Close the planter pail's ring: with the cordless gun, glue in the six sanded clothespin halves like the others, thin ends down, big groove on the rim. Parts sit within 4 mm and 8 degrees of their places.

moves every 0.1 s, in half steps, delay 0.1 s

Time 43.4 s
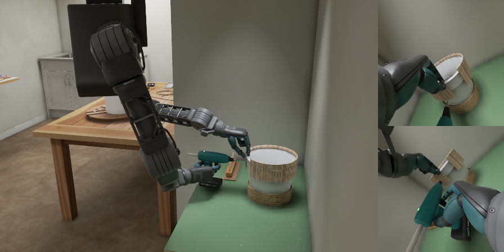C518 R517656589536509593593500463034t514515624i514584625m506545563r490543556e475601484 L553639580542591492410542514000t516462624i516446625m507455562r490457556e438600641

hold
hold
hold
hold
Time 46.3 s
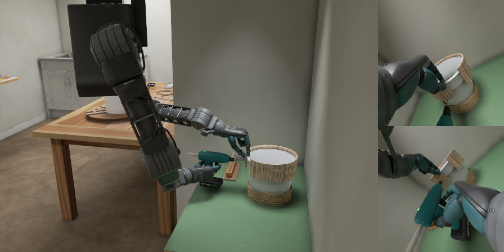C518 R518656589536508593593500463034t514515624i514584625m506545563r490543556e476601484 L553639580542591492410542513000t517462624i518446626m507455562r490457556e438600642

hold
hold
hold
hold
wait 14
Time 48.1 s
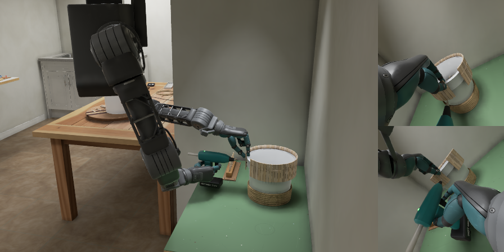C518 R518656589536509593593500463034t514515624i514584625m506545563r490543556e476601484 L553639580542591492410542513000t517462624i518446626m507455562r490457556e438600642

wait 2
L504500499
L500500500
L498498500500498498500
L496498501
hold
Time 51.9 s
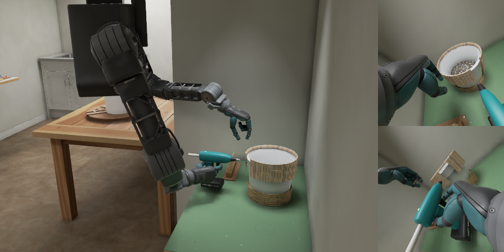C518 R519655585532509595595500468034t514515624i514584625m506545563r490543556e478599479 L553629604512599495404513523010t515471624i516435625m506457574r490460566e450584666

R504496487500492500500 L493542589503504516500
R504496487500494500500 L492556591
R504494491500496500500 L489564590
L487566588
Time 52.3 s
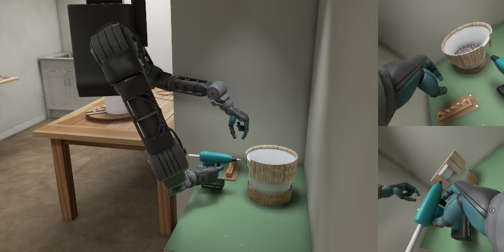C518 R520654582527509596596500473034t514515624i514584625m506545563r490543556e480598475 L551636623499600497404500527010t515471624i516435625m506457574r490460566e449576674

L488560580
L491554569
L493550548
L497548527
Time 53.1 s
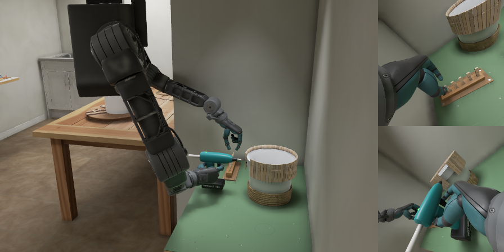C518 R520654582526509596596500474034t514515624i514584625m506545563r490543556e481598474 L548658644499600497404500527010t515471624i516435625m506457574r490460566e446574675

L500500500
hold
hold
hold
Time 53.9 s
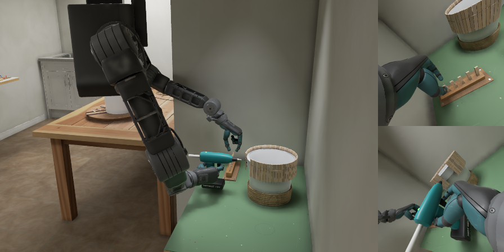C518 R520654582526509596596500474034t514515624i514584625m506545563r490543556e481598474 L548659643499600497404500527010t515471624i516435625m506457574r490460566e446575675

hold
R498500500
hold
hold
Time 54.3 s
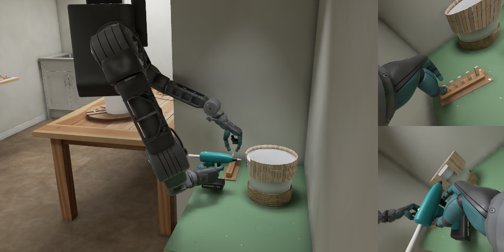C518 R520654582526509596596500474034t514515624i514584625m506545563r490543556e481598474 L548659643499600497404500527010t515471624i516435625m506457574r490460566e446575675

hold
L502508502t500497500i500503500
L503518504498500500500r500500499
L501522504t500493498i500507498m500500498r500500498
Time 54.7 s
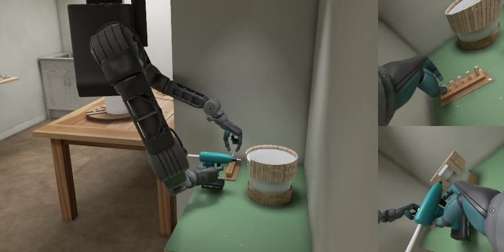C518 R519654582526509596596500474034t514515624i514584625m506545563r490543556e481598474 L548659644499600497404500527010t515471624i516435625m506457574r490460566e446575675

L500522502498500500500t500499500i500502500m500499500r500501500
L500520502t500495499i500505499m500500499r500500499
L502516500t500502501i500498501m500500501r500500501
L500510502t501495499i501505499m500500499r500500499
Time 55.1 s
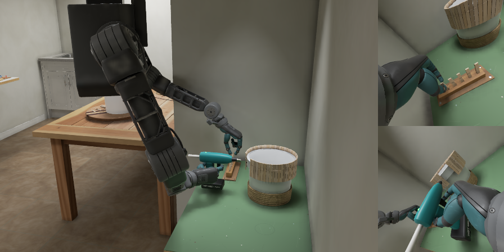C518 R519654582526509596596500474034t514515624i514584625m506545563r490543556e481598474 L548664644499600496404500527003t515466624i516440625m506456573r490460565e447577673

Lt500503501i500498501m500500501r500500501
L500500500
Lt499499501i499502501
Lt499496500i500504500
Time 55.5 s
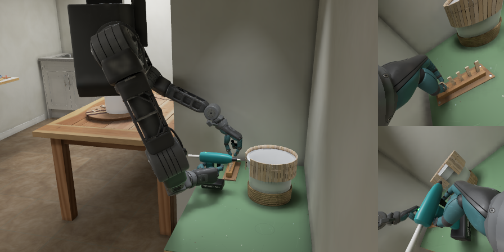C518 R519654582526509596596500474034t514515624i514584625m506545563r490543556e481598474 L548665644499600496404500527003t515466624i516440625m506457574r490460566e447577673

Lt500495500i501506500
Lt500495500i501506500
Lt500499500i500503500
Lt501495498i501506497m500500499r500500499
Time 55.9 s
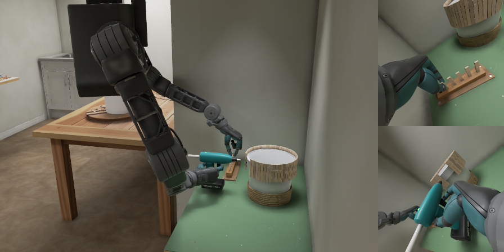C518 R519654582526509596596500474034t514515624i514584625m506545563r490543556e481598474 L548665644499600496404500527000t515463625i516444626m506457574r490460566e447577673

Lt501489496i502511495m500500497r500500497
Lt502485494i503513494
L500498500m500500497r500500497
L500488500t502486495i502514494m500500497r500500497
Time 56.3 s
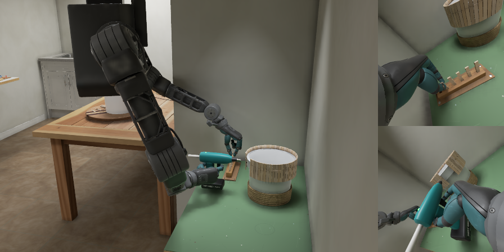C518 R519654582526509596596500474034t514515624i514584625m506545563r490543556e481598474 L548665644499600496404500527000t515462624i517446625m506456572r490460564e447577673

L500474500m500500497
L502466500m500500497r500500497
L500464502
L500454500m500500497r500499497
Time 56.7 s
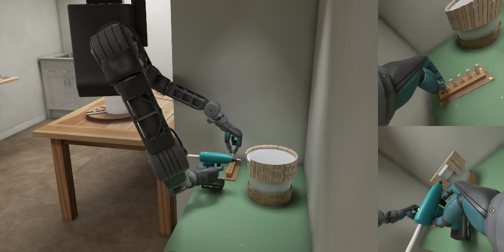C518 R519654582526509596596500474034t514515624i514584625m506545563r490543556e481598474 L548661644499600496404500527000t515461624i517446625m506456568r490460560e447575674

L500436502
L502416500m500500497r500499498
L502406498500496502500
L502410487500490502500
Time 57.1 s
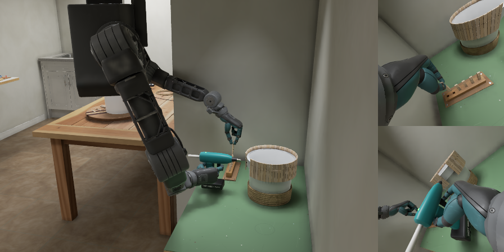C518 R519654582526509596596500474034t514515624i514584625m506545563r490543556e481598474 L548648644499600496404500527000t515461624i517446625m506456565r490459557e445570679

L501422473498484500500m500499498r500499499
L502440459498476500500
R500498500 L502452449500468502500e507520486
L502460440500464502500
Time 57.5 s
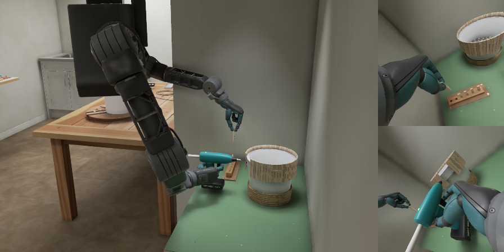C518 R519654582526509596596500474034t514515624i514584625m506545563r490543556e481598474 L549631639499600496401500515000t515461624i517446625m506455563r490458556e443566681

L504462440500464500500
L504464440500462500500
L504464440500462500500
L505464436500464500500
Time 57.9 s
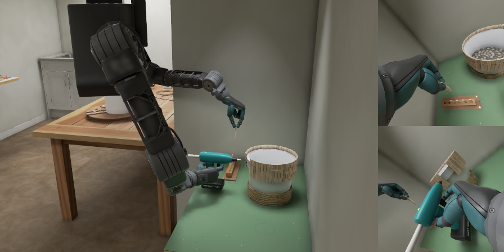C518 R519654582526509596596500474034t514515624i514584625m506545563r490543556e481598474 L549623627500600496401500489000t515461624i517446625m506455563r490457556e447575675

L505468432500470502500
L506476419500478502500
L509484411502484500500
L510490400502492500500
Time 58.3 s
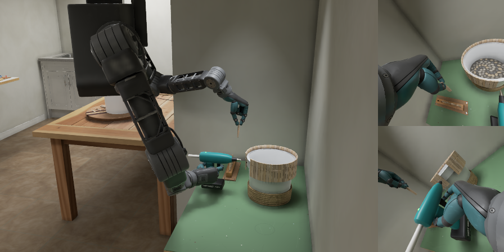C518 R519654582526509596596500474034t514515624i514584625m506545563r490543556e481598474 L550616612501600495406499467000t515461624i517446625m506455563r490457556e456585662

L510494396e555526430
L511494402e552518432
L509496413e544514436
L507498425e534510444
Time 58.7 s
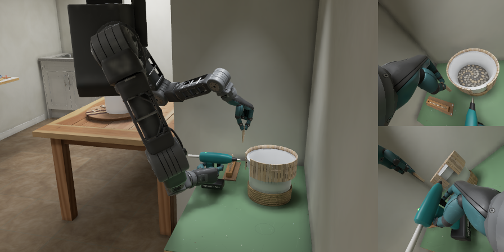C518 R519654582526509596596500474034t514515624i514584625m506545563r490543556e481598474 L553615591501600496407500463000t515461624i517446625m506455563r490457556e467591647

L506498440
L505498456
L502498471
L501500485
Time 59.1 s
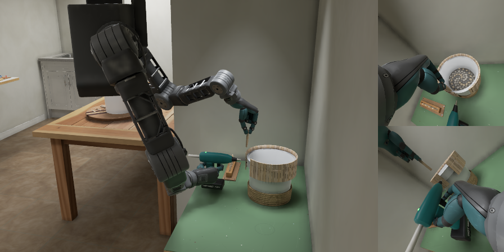C518 R519654582526509596596500474034t514515624i514584625m506545563r490543556e481598474 L554614578501600496407500463000t515461624i517446625m506455563r490457556e473593637

L501500496
hold
L500500500
hold
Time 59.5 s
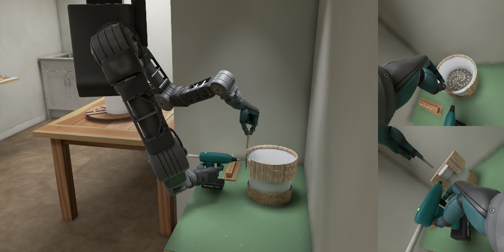C518 R519654582526509596596500474034t514515624i514584625m506545563r490543556e481598474 L554614576501600496407500463000t515461624i517446625m506455563r490457556e474593636

Lt503487496r500499500
hold
hold
hold
R508498498
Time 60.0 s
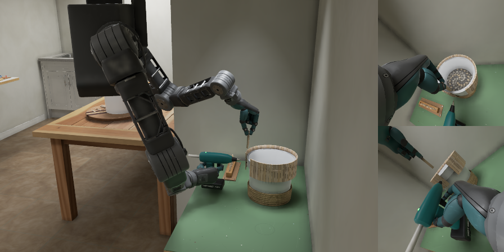C518 R519654582526509596596500474034t514515624i514584625m506545563r490543556e481598474 L554614576501600496407500463000t515461624i517446625m506455563r490457556e473593636

R513496495
R517496494
R517494494
R517494494
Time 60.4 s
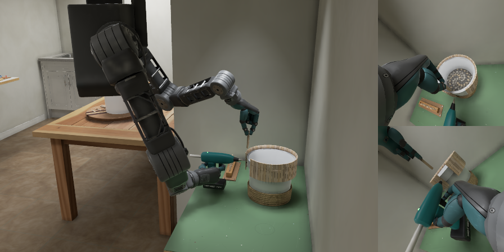C518 R521654581526509596596500474034t514515624i514584625m506545563r490543556e482597473 L554614576501600496407500463000t515461624i517446625m506455563r490457556e473593636

R515496495
R509498496
hold
R500498500
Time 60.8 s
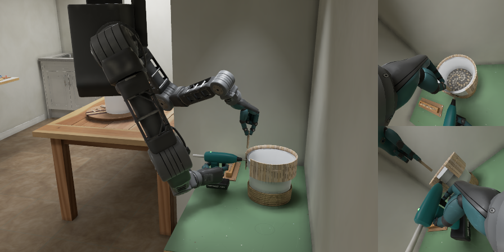C518 R524653580526509596596500474034t514515624i514584625m506545563r490543556e483596473 L554614576501600496407500463000t515461624i517446625m506455563r490457556e473593636

hold
Rt504513498i501487499m500500501
Rt504521496i502479498r500499501
R500500500t505528494i503472496
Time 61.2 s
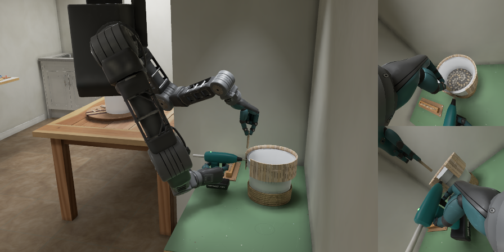C518 R524653580526509596596500474034t514515624i514584625m506545563r490543556e483596473 L554614576501600496407500463000t515461624i517446625m506455563r490457556e473593636

Rr499500500
R500502500t504527493r500501499
R500502500m500500499
R500504500
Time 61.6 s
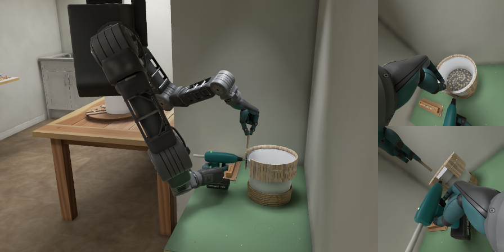C518 R524653580526509596596500474031t515518624i513582625m506545563r489543556e483597473 L554614576501600496407500463000t515461624i517446625m506455563r490457556e473593636

R500506500
R500506502
R502506502
R502506500
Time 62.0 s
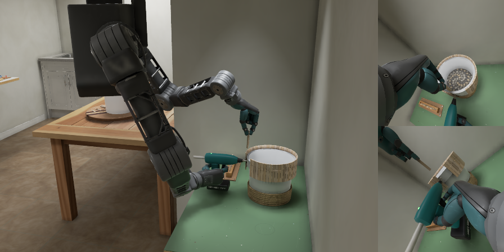C518 R524655580526509596596500474030t515518624i513582625m506545563r490544556e482597474 L554614576501600496407500463000t515461624i517446625m506455563r490457556e473593636

R502506498
R500504500
Rt503525494i504473495
hold
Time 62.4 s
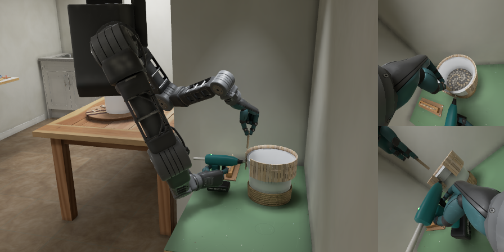C518 R524656580526509596596500474030t515518624i513582625m506545563r490544556e482597475 L554614576501600496407500463000t515461624i517446625m506455563r490457556e473593636

hold
R502502500t503523495i503476496
R502504500t503519496i503480497 Lt504486495i502513495
R500504500t503516497i503483498
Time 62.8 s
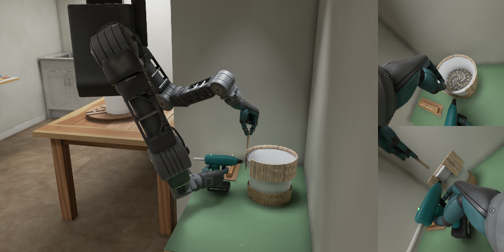C518 R524656580526509596596500474030t514518624i514582625m506545563r490544556e482597475 L554614576501600496407500463000t515461624i517446625m506455563r490457556e473593636

R500504500t503514498i502485499
R500504500t503512498i501487499
Rt503512498i501488499
Rt503512498
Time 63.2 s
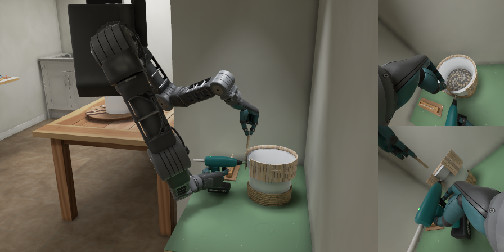C518 R524657580526509596596500474032t514517624i514583625m506545563r490544556e482597476 L554614576501600496407500463000t516461624i517446625m506455563r490457556e473593636

Rt503511499i502489500
hold
Rt503511499
Rt503511499
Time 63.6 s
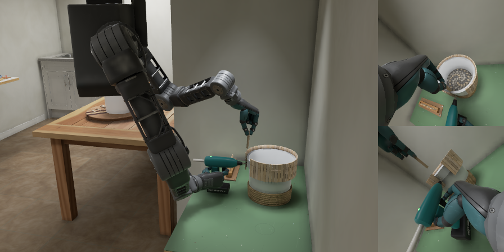C518 R524658580526509596596500474034t514516624i514584626m506545563r490544556e482597476 L554614576501600496407500463000t516461624i517446626m506455563r490457556e473593636

hold
R494498501t503510499i501489499 L498504500500502500500
R487496505 L496510499500508500500t502487495i502514494
R475494507 L491520498500516502500
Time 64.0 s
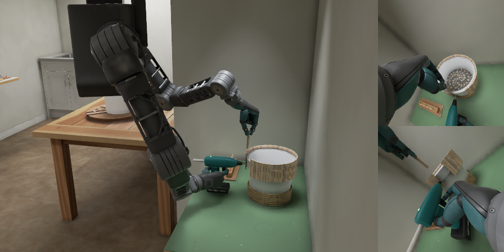C518 R524658580526509596596500474034t514516624i514584626m506545563r490544556e482598476 L554614576501600496407500464000t516461624i517446626m506455563r490457556e473593636

R471494510 L487528496500524502500
R471494508 L487538496500528502500
R477494507 L491550498500532502500
R484494503 L498556498500530502500
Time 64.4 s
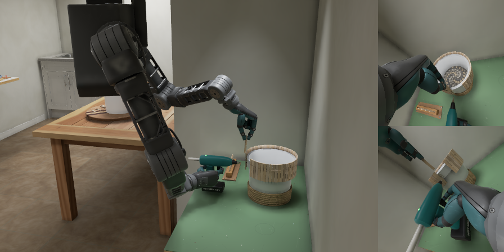C518 R519657582526509596596500474034t514516624i514584625m506545563r490544556e479598475 L552620575499600497402499478000t516461624i517446625m506455563r490457556e470593640

R494496501 L502558502498524500500
L502552502498516498500e489496516
L502542502499508496500
L504530501501502494500
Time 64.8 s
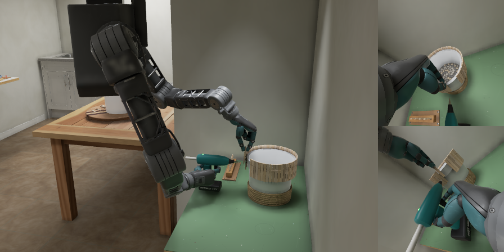C518 R516656582526509596596500474034t514516624i514584625m506545563r490544556e479599475 L552632576498600497400498496000t516461624i517446625m506455563r490457556e467592644

L504524501501500494500
L503518504499502494500
L503510505499506494500
L501504506499506496500
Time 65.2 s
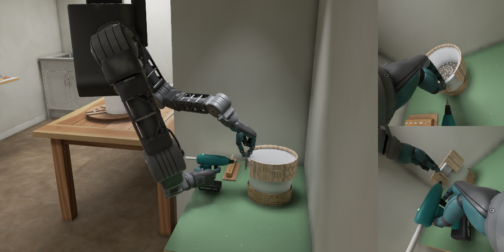C518 R516656582526509596596500474034t514516624i514584625m506545563r490544556e479599475 L552637576502600497400502498000t516461624i517446625m506455563r490457556e465593645

L501500506500506498500
L501500504500506498500
L501500504
L500500502500502498500
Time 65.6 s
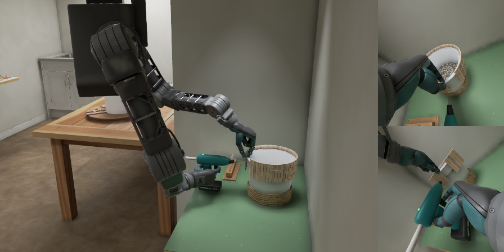C518 R516656582526509596596500474034t514516624i514584625m506545563r490544556e479599475 L553638577504600496400504503000t516461624i517446625m506455563r490457556e464592647

L500500502499500496500
L498500502500500490500
L498500500499500484500
L496502501498500480500
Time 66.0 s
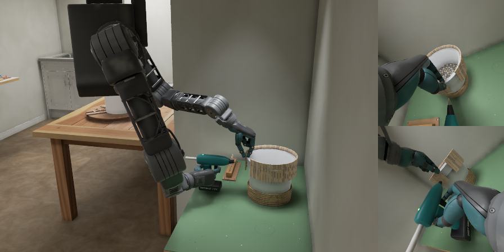C518 R516656582526509596596500474034t514516624i514584625m506545563r490544556e479599475 L553638577508600496400508503000t516461624i517446625m506455563r490457556e463592648

L498502500497500476500
L498502500497500476500
L498504500497500476500
L498504502497500476500e473506506
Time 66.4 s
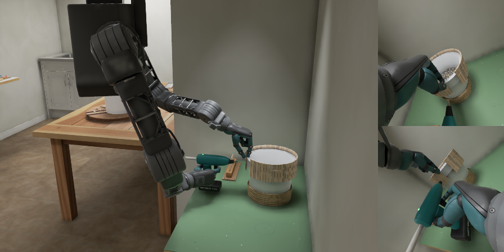C518 R516656582526509596596500474034t514516624i514584625m506545563r490544556e479599475 L552638577523597495403523503000t516461624i517446625m506455563r490457556e457594649

L498504502497498476500
L502502502497498476500
L506502501499498476500t501487496
L508502500498500482500
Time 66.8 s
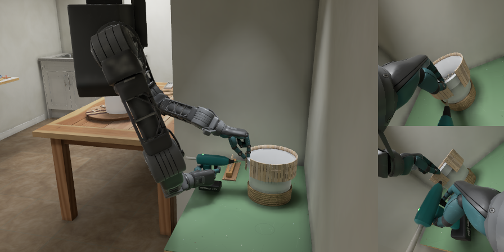C518 R516656582526509596596500474034t514516624i514584625m506545563r490544556e479599475 L552639577539592493408539502000t516461624i517446625m506455563r490457556e451595650

L508502500
L508502500499500496500
hold
hold
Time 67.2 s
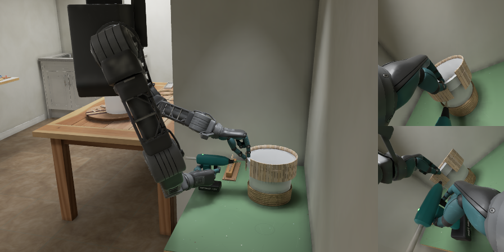C518 R516656582526509596596500474034t514516624i514584625m506545563r490544556e479599475 L553639577546588492411546502000t516462624i517446625m506455563r490457556e448596649

L506498501
hold
hold
hold
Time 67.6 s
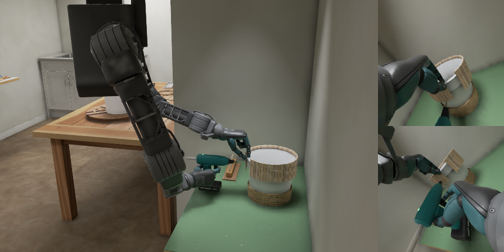C518 R516656582526509596596500474034t514516624i514584625m506545563r490544556e479599475 L553639577546588492412547502000t516463624i517446625m506455563r490457556e448596648

hold
R504498501
hold
hold
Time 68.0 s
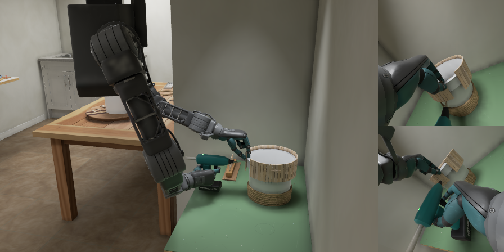C518 R516656582526509596596500474034t514516624i514584625m506545563r490544556e479599475 L553639577546588492412547502000t516462624i517446625m506455563r490457556e448596648

hold
hold
L508498500
hold
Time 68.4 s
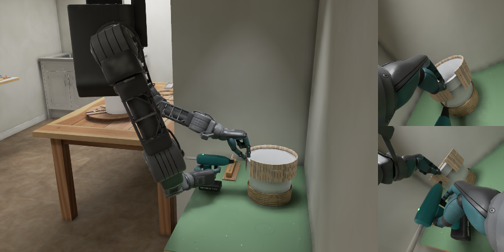C518 R516656582526509596596500474034t514516624i514584625m506545563r490544556e479599475 L553639577546588492412547502000t516463624i517446625m506455563r490457556e448596648

hold
hold
hold
hold
